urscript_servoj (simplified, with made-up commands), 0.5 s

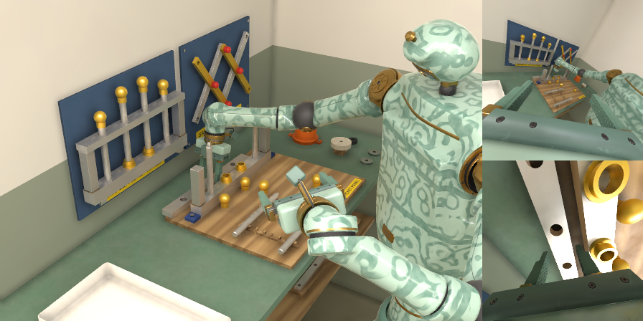R joints 42 47 -12 50 87 -101 -32, 497 -564 52, 16 13 -98, -66 76 0, 50. L joints 69 52 -34 88 -69 95 -71, 483 203 469, -4 -98 -19, -98 0 20, 110. Torso joints 377. Base. Camera 806 1083 1057, -21 -84 -49, -97 25 0
right: servoj([0.7246, 0.8260, -0.2142, 0.8672, 1.5110, -1.7624, -0.5549])
right: rq_move(139)
left: servoj([1.1981, 0.8991, -0.5996, 1.5298, -1.2113, 1.6604, -1.2449])
left: rq_move(0)
set_torso([0.377])
set_base([0.000, 0.000, 0.0000])

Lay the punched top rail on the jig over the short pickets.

right: servoj([0.7349, 0.8022, -0.2216, 0.8048, 1.4746, -1.7060, -0.6127])
set_base([0.000, 0.000, 0.0005])
